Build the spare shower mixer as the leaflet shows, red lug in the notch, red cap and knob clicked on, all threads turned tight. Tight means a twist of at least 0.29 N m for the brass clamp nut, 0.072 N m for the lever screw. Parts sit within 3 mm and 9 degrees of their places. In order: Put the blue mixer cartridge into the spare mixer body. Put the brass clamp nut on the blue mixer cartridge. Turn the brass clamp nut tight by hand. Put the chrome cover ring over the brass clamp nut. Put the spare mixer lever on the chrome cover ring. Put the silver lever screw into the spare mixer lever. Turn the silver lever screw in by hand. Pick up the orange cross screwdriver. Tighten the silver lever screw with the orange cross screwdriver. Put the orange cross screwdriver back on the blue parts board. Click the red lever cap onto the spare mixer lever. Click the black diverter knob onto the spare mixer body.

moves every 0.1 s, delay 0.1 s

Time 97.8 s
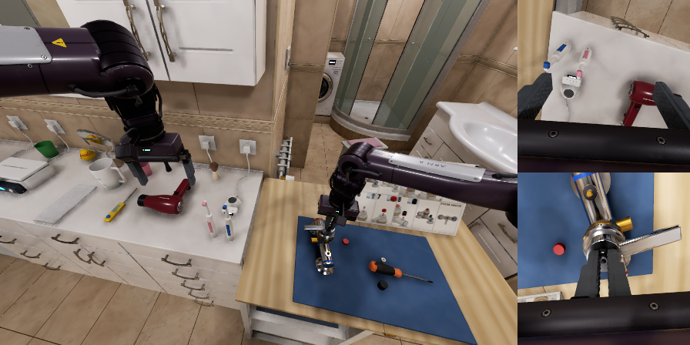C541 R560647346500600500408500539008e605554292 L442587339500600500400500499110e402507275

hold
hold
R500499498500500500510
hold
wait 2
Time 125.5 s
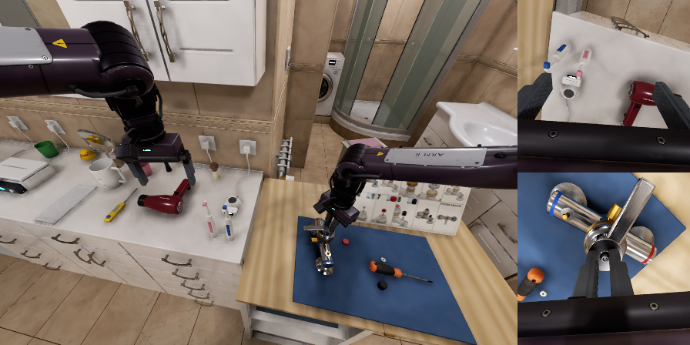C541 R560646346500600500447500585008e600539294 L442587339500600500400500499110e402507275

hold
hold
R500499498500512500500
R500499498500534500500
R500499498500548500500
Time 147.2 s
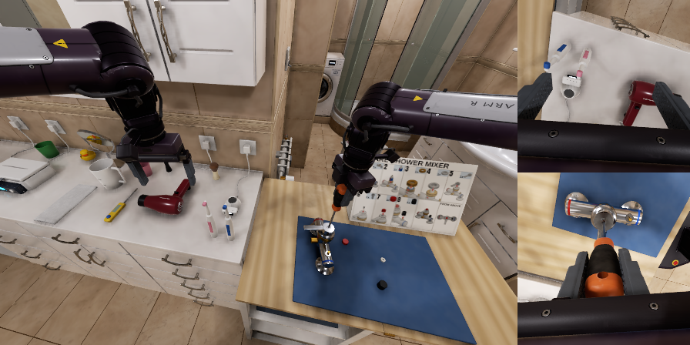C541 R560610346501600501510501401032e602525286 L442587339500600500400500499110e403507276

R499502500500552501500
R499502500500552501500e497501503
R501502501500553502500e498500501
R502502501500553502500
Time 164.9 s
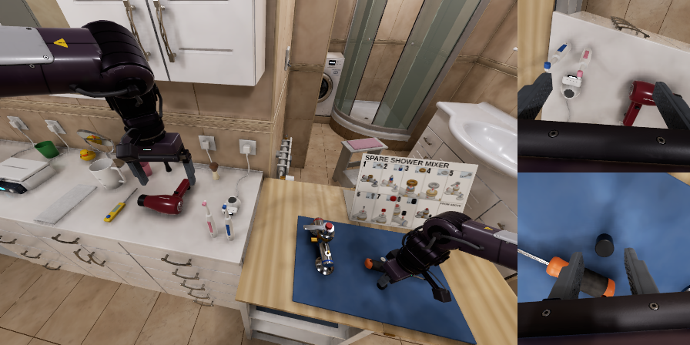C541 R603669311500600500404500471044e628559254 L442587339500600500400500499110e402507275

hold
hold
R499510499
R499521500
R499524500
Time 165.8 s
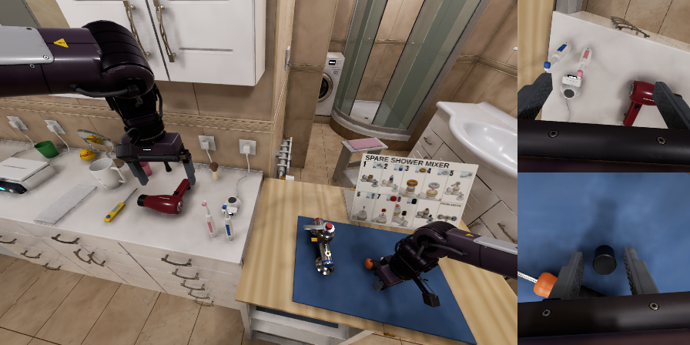C541 R603680311500600500404500470044e626562259 L442587339500600500400500499110e402507275

hold
R499499499500500500460
R499499499500500500460
R499499499500500500460
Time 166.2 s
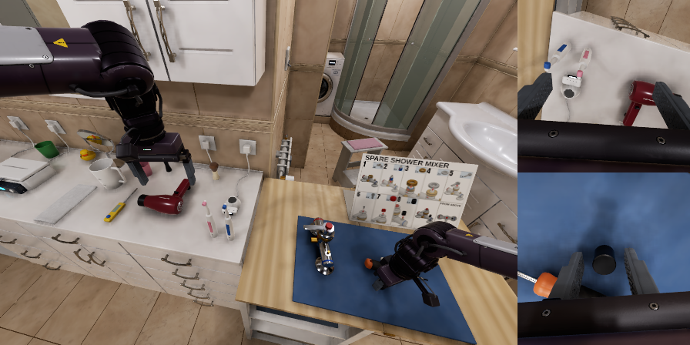C541 R603680311500600500404500470044e627562259 L442587339500600500400500499110e402507275

hold
R499499499501500500471
hold
R498497499
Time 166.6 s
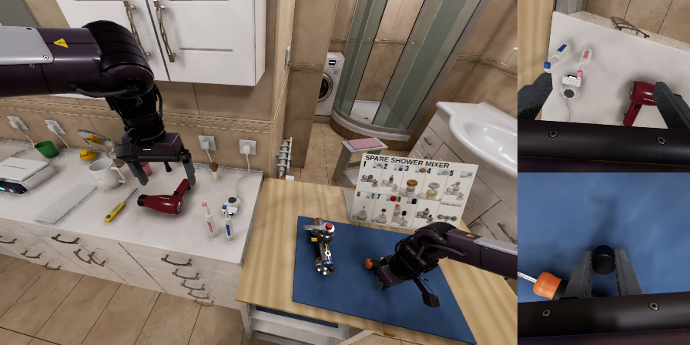C541 R603680311500600500404500471023e627562259 L442587339500600500400500499110e402507275

R493488502
R484478507
R470473513e494492519
R457473518e489493530
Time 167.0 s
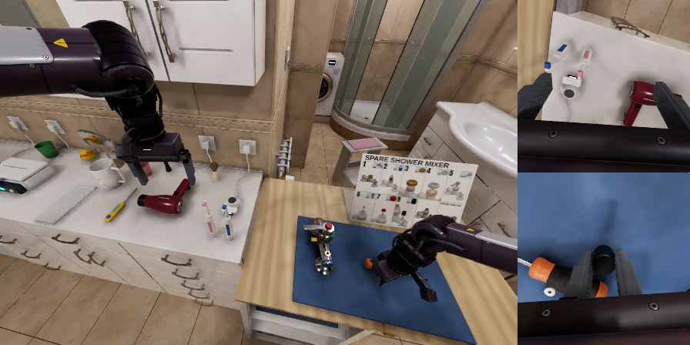C541 R598674313500600501404500471023e627561259 L442587339500600500400500499110e402507276

R451473521
R450475521499501500500
R451474522
R452474520500500500500
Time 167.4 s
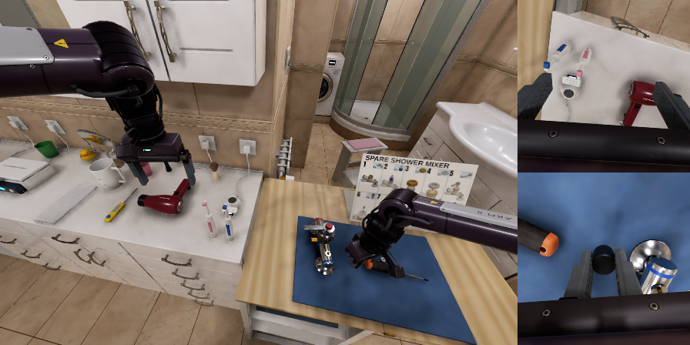C541 R577662323500600500404500471023e622558272 L442587339500600500400500499110e403507275

R457479517e476494534
R466487514e478494528
R480499509
R493509503
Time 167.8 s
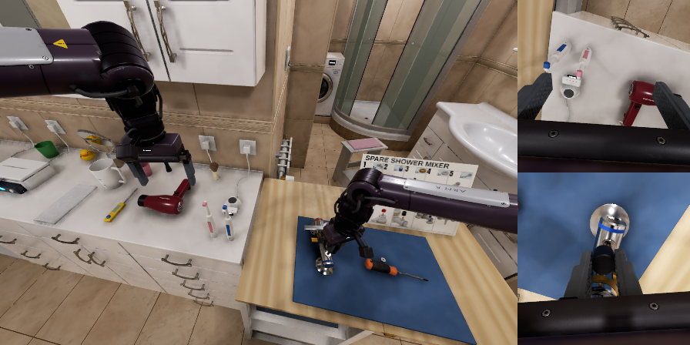C541 R560655331500600500404500471023e611556287 L442587339500600500400500499110e403507275

R499509499
hold
hold
hold
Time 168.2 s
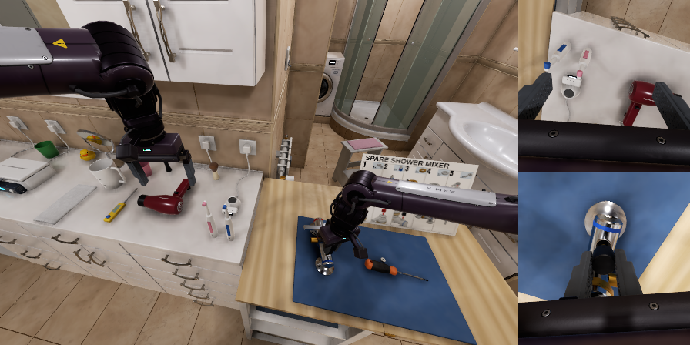C541 R559658331500600500404500471023e610557287 L442587339500600500400500499110e402507275

hold
R500501499
R500504499
R500505499
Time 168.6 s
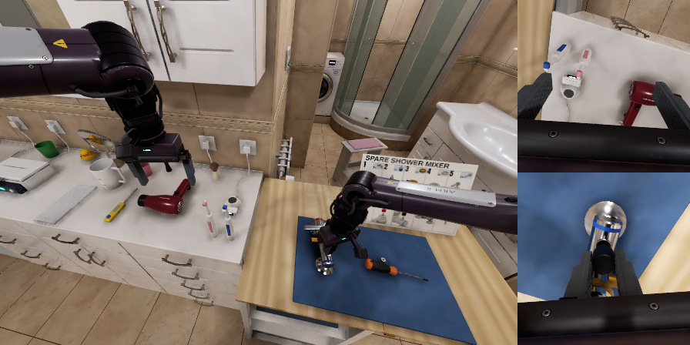C541 R559659331500600500404500471023e610558287 L442587339500600500400500499110e403507275

R500505499
R500505499
R500504499
R500504499
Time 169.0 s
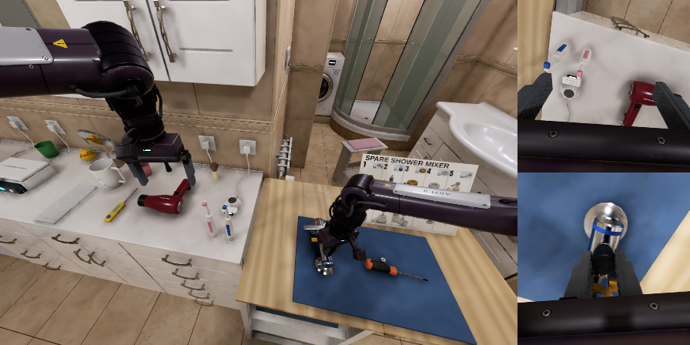C541 R559661331500600500404500471023e610559288 L442587339500600500400500499110e402507275

R500505499
R500505499
R500504499
R500499499
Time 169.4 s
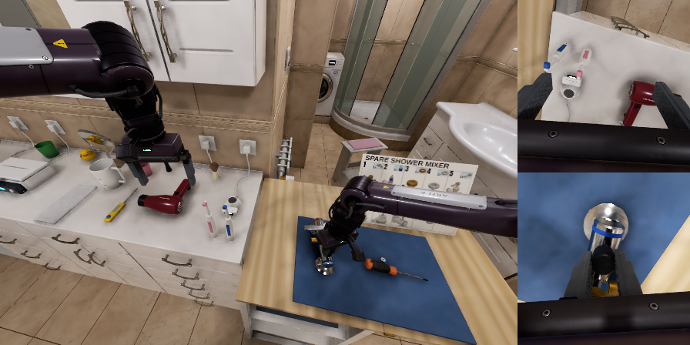C541 R559663331500600500404500471023e610560288 L442587339500600500400500499110e403507275

R500499499
hold
hold
hold
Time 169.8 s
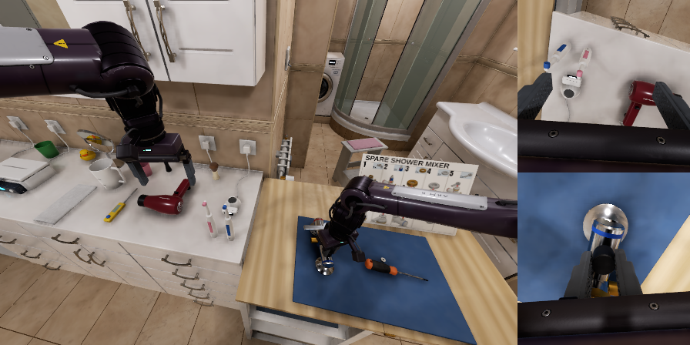C541 R559663331499600500404499471023e610560288 L442587339500600500400500499110e402507275

hold
R500500499
R500502499
R500504499
R500505499
R500506499500500499500
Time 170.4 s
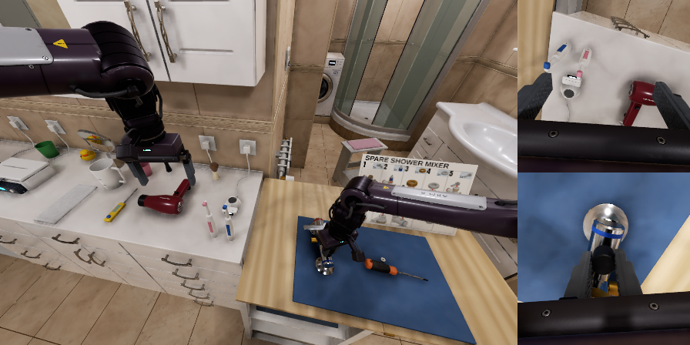C541 R559663331500600500404500471023e610560288 L442587339500600500400500499110e403507276

hold
hold
R500503499
R500501499
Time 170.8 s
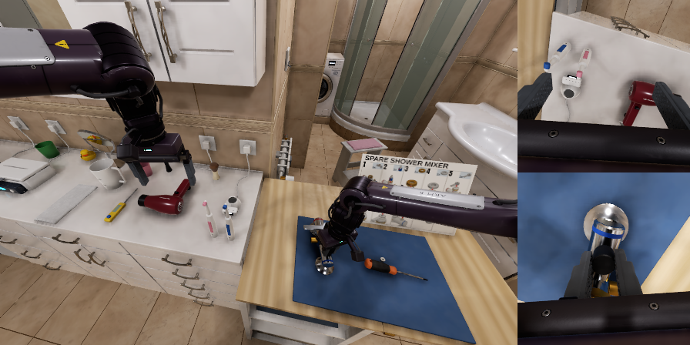C541 R559663331500600500404500471023e609560289 L442587340500600500400500499110e403507276

R500499499
hold
R500498499
hold
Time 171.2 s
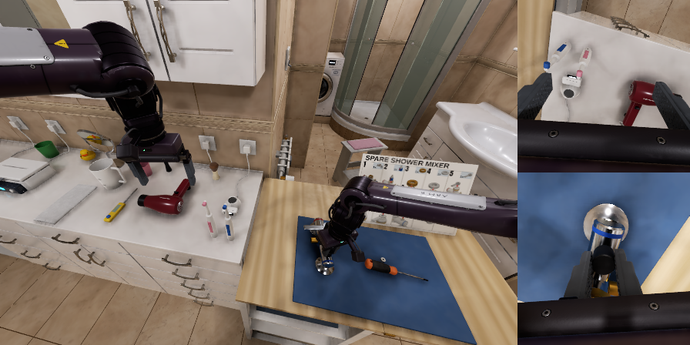C541 R559663331500600500404500471023e610560288 L442587339500600500400500499110e403507275

hold
R500498499500500500514
hold
hold
hold
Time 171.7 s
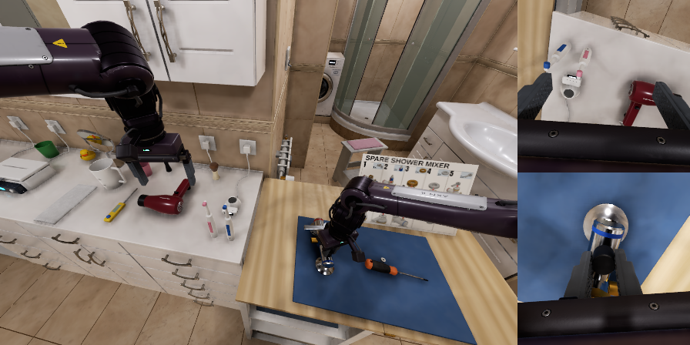C541 R559663331500600500404500471031e610560288 L442587339500600500400500499110e402507275

hold
hold
R499492499
R497478499
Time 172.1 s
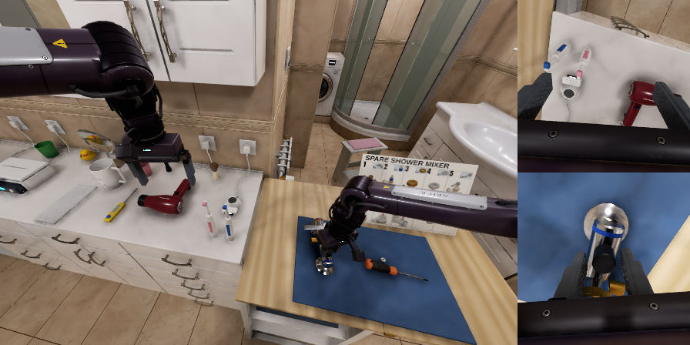C541 R559662331500600500404500471037e610560288 L442587339500600500400500499110e402507275

R490462499
R478450500e490475509
R470445500e483461514
R468446501e477452514
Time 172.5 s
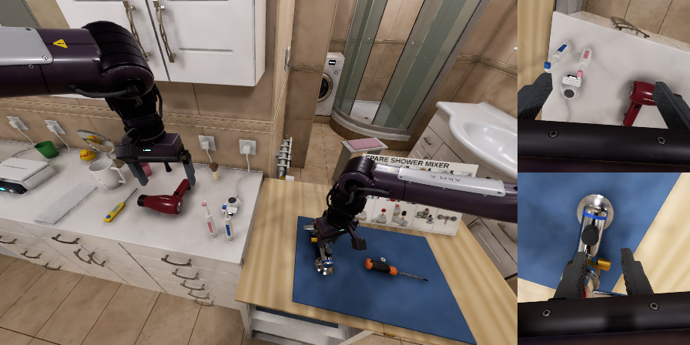C541 R552644331500600500404500471037e609553288 L442587339500600500400500499110e402507275

R473454501e476454510
R480466500e480467506
R488480498
R496491498
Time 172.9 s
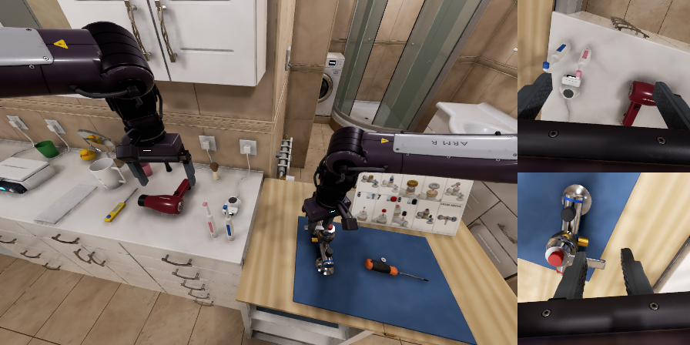C541 R543627332501600500404501471037e601534292 L443587339500600500400500499110e403507275

hold
hold
hold
hold
hold
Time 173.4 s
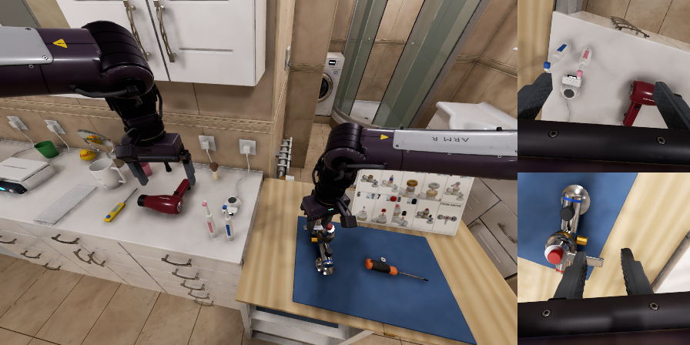C541 R542625332500600500404500471037e600533292 L442587339500600500400500499110e403507275

hold
hold
hold
hold
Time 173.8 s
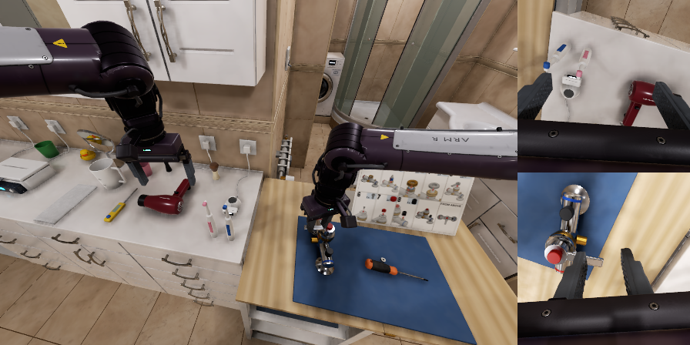C541 R542625332500600500404500471037e600533292 L442587339500600500400500499110e403507275

hold
hold
hold
hold
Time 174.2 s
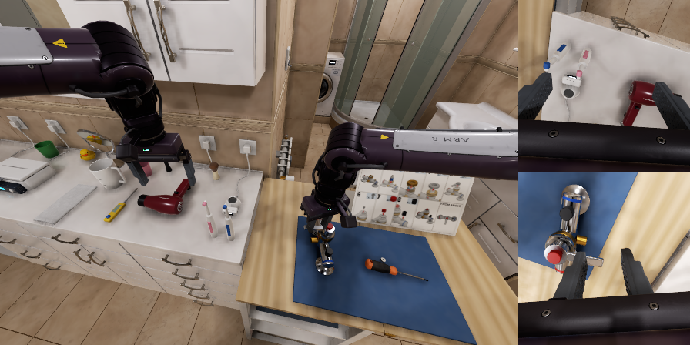C541 R542625332500600500404500471037e600533292 L442587339500600500400500499110e403507275

done
